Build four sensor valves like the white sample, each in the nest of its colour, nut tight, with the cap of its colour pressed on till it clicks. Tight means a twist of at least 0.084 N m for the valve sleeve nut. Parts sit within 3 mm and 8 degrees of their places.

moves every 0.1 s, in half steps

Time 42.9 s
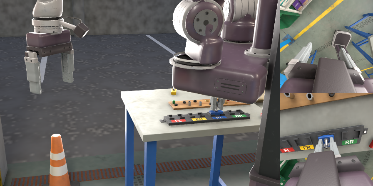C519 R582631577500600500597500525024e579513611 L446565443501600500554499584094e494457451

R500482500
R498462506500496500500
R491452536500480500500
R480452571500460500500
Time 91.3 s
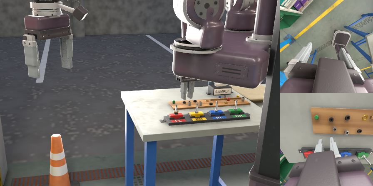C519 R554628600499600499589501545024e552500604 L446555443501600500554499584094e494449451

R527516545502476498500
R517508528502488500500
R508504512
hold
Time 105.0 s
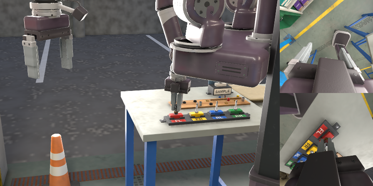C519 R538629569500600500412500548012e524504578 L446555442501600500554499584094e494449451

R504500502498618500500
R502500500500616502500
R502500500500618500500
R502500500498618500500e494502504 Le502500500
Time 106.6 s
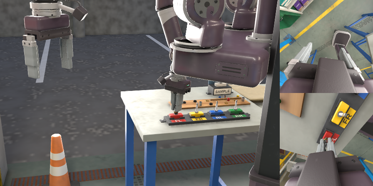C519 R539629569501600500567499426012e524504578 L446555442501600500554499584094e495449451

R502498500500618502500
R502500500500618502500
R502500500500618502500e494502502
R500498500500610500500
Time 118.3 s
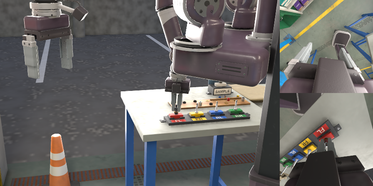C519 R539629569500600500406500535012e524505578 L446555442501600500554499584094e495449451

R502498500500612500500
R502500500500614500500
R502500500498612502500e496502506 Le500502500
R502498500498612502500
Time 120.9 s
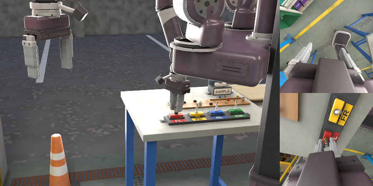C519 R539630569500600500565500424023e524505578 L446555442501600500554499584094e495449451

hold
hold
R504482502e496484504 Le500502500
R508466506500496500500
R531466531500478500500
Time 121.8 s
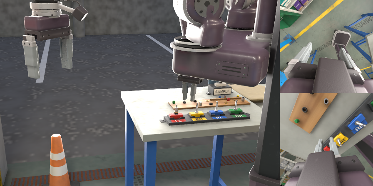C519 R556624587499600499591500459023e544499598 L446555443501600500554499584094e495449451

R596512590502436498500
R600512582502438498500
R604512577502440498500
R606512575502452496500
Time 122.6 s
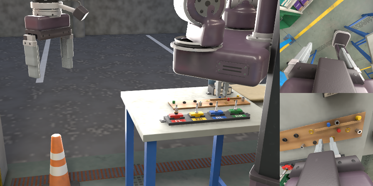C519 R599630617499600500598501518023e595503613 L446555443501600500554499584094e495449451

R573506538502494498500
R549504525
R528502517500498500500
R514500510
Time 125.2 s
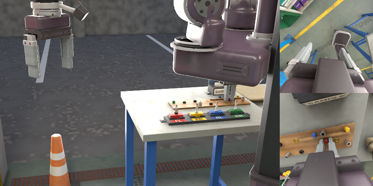C519 R607638622500600500598500522017e604512612 L446555443501600500554500584094e495449451

hold
R500498498502500500482
hold
hold
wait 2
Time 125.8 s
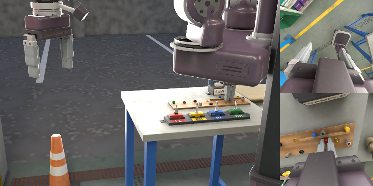C519 R607638622500600500598500522012e604512612 L446555443501600500554500584094e495449451

hold
R500482500
R496462494
R467452471
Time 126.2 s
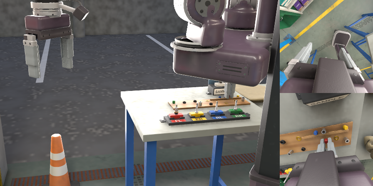C519 R606633621500600501598500522012e604508612 L446555443501600500554500584094e495449451

R437452448
R414460430498502500500
R402468420
R398474417
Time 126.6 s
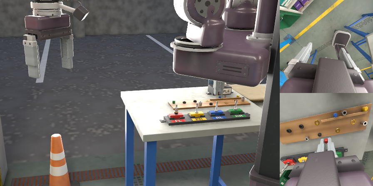C519 R588625607501600500598499521012e589499611 L446555443501600500554500584094e495449451

R398476417500502504500
R398474417
R398474415
R398474415
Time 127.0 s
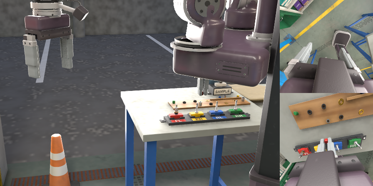C519 R566620590501600501598499520012e563495606 L446555443501600500554500584094e495449451

R398474415498502502500
R400474416
R406476420
R420480430498500504500
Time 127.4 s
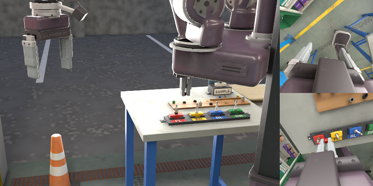C519 R545614574501600502598498519012e535490586 L446556442501600500554500584094e495449451

R439488446
R463502467
R486514486
R498514498
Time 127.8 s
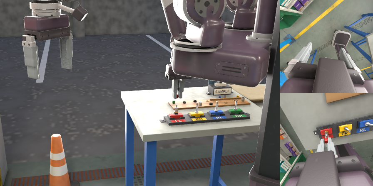C519 R539615568500600501598500519012e526489575 L446555442501600500554499584094e495449451

hold
hold
hold
hold
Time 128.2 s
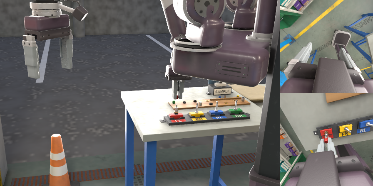C519 R539616568500600501598500519012e526490575 L446555442501600500554499584094e495449451

hold
hold
R502500502
hold
hold
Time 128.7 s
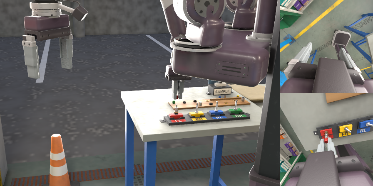C519 R539616568500600501598500519012e526490575 L446555443501600500554499584094e495449451

hold
R504510498
R504524498498502500500
R504528498
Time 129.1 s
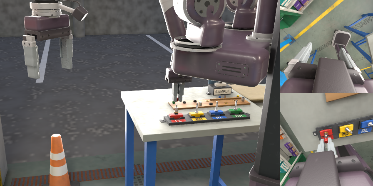C519 R539619568500600500598500518012e525493576 L446555442501600500554499584094e495449451

R502524500
R502518500
R502514500
R504512500
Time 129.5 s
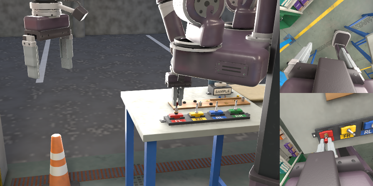C519 R539623568500600500598500518012e525498576 L446555442501600500554499584094e495449451

R504510500
R502508500
R502508500
R502508500
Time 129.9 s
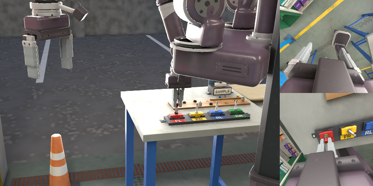C519 R539624568500600500598500518012e524499576 L446555442501600500554499584094e495449451

hold
R502502500
R502496500
R502492500
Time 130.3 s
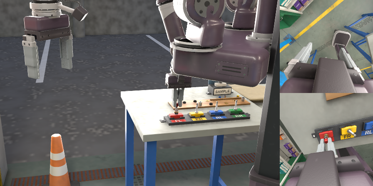C519 R539624568500600500598500518012e524499576 L446556443501600500554499584094e495449451

R502490500
R502492498
hold
hold
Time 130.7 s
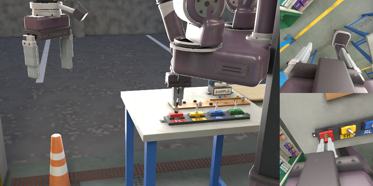C519 R539623568500600500598500518012e525498576 L446555442501600500554499584094e495449451

hold
R504504500
R504508500
R502506500
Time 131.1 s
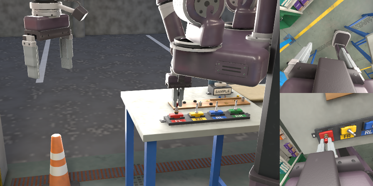C519 R539624568500600500598500518012e524499576 L446555443501600500554499584094e495449451

hold
hold
R502498500500500500512
hold
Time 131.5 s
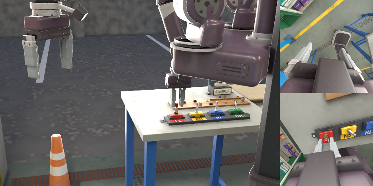C519 R539624568500600500598500518024e524499576 L446555442501600500554499584094e495449451

hold
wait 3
R502486500
R504472506
R513468534500498500500
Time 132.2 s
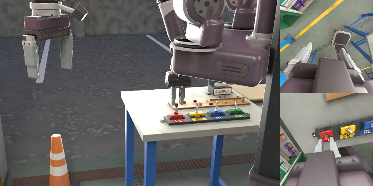C519 R539621568500600500598500518024e525496576 L446555442501600500554499584094e495449451

R524474563
R532492591
R537512607500498500500
R537520611
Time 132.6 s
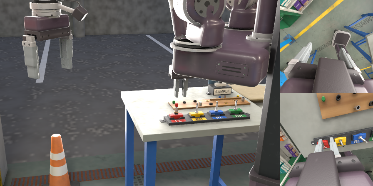C519 R544620585500600499598501520024e539493592 L446555442501600500554499584094e495449451

R537520611
R535518605502498498500
R530520597
R524528573
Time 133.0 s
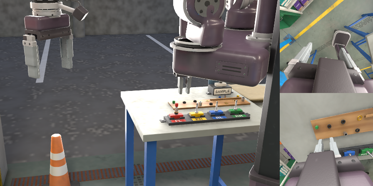C519 R552624607500600499598500521024e553497604 L446555443501600500554499584094e495449451

R517536548
R509534524
R502524508
R500510500
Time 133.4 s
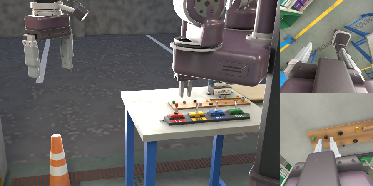C519 R554631614500600499598500521024e556504607 L446555443501600500554499584094e495449451

R502502498
hold
hold
R502516498
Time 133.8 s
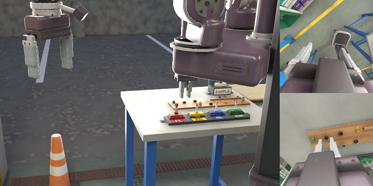C519 R554631614500600500598500521024e556504607 L446555443501600500554499584094e495449451

R502532498
R502534498
R502524500
R502512498
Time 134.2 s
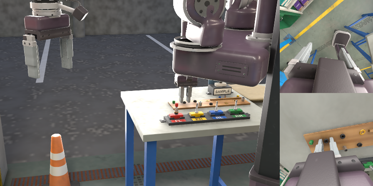C519 R554638614500600500598500521024e555511608 L446555443501600500554499584094e495449451

hold
hold
hold
hold
hold
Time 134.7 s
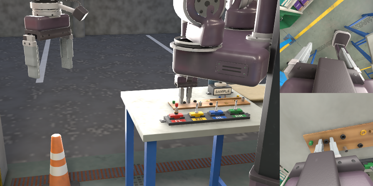C519 R554639614500600500598500521024e555511608 L446555443501600500554499584094e495449451

R502500500500500500497
R502500500500500500496
R502498498500500500497
hold
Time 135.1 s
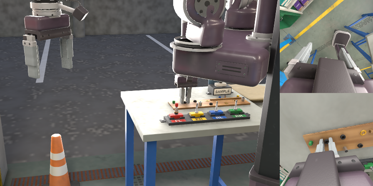C519 R554639614500600500598500521018e555511608 L446555443501600500554499584094e495449451

R500498498502500500497
hold
R502500500500500500497
hold
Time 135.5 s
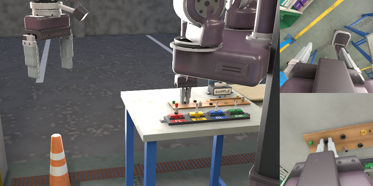C519 R554639614501600500598499521014e555512608 L446555443501600500554499584094e495449451

hold
hold
R500480500
R502460494
R505436472500498500500
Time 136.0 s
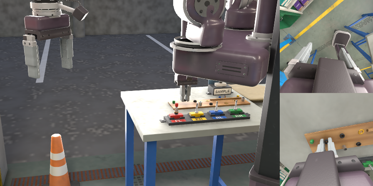C519 R554635614500600500598499521014e555508608 L446555443501600500554500584094e495449451

R511422442
R518432410500498500500
R521450387500496500500
R523460379
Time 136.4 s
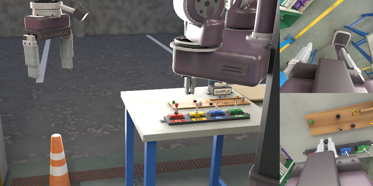C519 R557621597500600501597500523014e553494602 L446555443501600500554500584094e495449451

R521464383498498500500
R520472401498498500500
R516480420
R511498450498498500500
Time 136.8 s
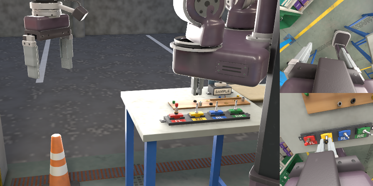C519 R560615576500600501597499524014e547491594 L446555443501600500554499584094e495449451

R507512478
R504512494
hold
hold
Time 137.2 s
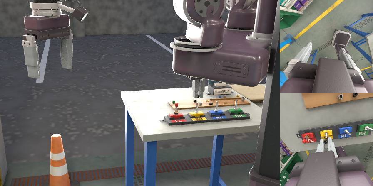C519 R560616573500600500597500525014e545494594 L446555443501600500554499584094e495449451

hold
R502512496
R504524496
R502526498
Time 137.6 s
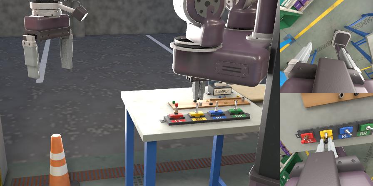C519 R561619573500600500597500525014e545497594 L446555442501600500554499584094e495449451

R502522500
R502520500
R502522498
R502532500
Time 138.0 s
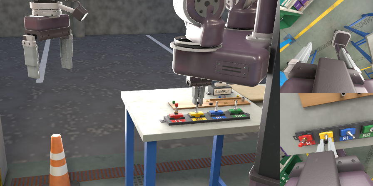C519 R560624573500600500597500525014e544503595 L446555443501600500554499584094e495449451

R502542500
R502538500
R502528498
R502514498
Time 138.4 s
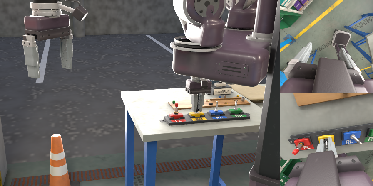C519 R560632573500600500597500525015e544511595 L446555443501600500554499584094e495449451

hold
hold
R502498500500500500496
R502498500500500500510
R502498500500500500509
